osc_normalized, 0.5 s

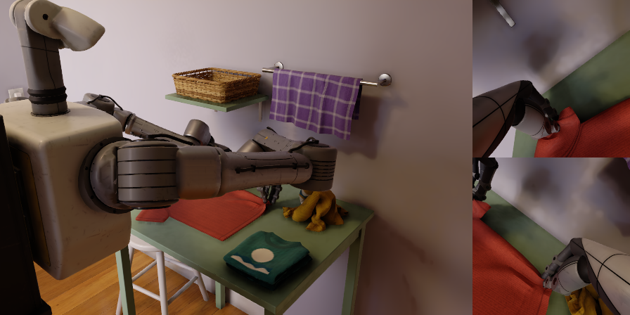R 728 -36 34, 8 0 -100, 100 1 8, 0, tips 17 44 135, 26 54 135, 8 55 136, -11 51 132. L 785 214 39, 8 0 -100, -100 -1 -8, 0, tips 17 -41 135, 25 -55 136, 6 -55 135, -11 -52 132. Base. Camera -284 -734 662, 72 59 -36, 64 -77 0

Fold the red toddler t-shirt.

[-0.074, 0.004, 0.080, -0.002, -0.177, 0.000, 1.00, 0.000, 0.000, 0.000, 0.000, 0.000, 0.000, 0.000, 0.000, 0.000, 0.000, 0.000, 0.000, -0.187, -0.004, 0.185, -0.004, -0.178, 0.003, 1.00, 0.000, 0.000, 0.000, 0.000, 0.000, 0.000, 0.000, 0.000, 0.000, 0.000, 0.000, 0.000, 0.000, 0.000, 0.000]
